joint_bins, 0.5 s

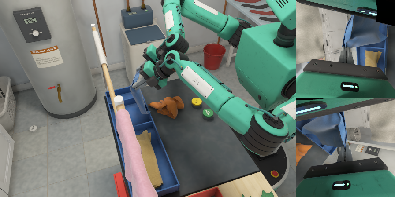R joints 119 28 -102 106 66 -95 8, 654 -133 269, 69 -32 -64, 59 -25 77, 3. L joints 109 22 -91 96 67 -63 -31, 697 -32 269, 70 -32 -64, -59 26 -77, 2. Torso joints 489. Base. Camera 828 675 923, -17 -68 -71, -96 29 -5

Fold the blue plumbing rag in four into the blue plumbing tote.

124 128 126 131 124 129 132 0 124 129 126 132 123 129 132 0 128 128 128 128
